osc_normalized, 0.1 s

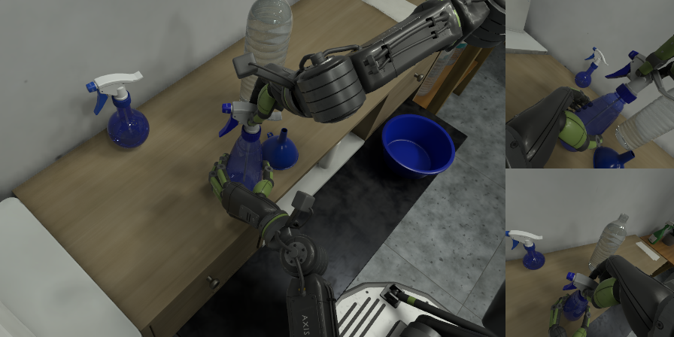R 541 114 219, 25 22 -94, 65 -76 0, 3, tips 14 38 124, 15 67 125, 7 45 63, -10 43 56, -22 42 50. L 539 119 83, 60 -75 -26, -78 -62 -1, 60, tips 14 -10 124, 22 -84 125, 5 -87 125, -12 -88 121, -27 -85 109. Camera 270 489 762, 31 -46 -83, -74 -67 9

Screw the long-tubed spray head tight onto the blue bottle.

[-0.001, -0.001, 0.071, 0.000, 0.000, 0.000, 0.89, -0.004, -0.014, 0.002, -0.001, 0.016, 0.002, 0.000, 0.000, 0.000, 0.000, 0.000, 0.000, 0.000, 0.000, 0.000, 0.000, -0.003, 0.001, 0.000, 0.000, 0.000, 0.06, 0.000, 0.000, 0.000, 0.000, 0.000, 0.000, 0.000, 0.000, 0.000, 0.000, 0.000, 0.000, 0.000, 0.000, 0.000]
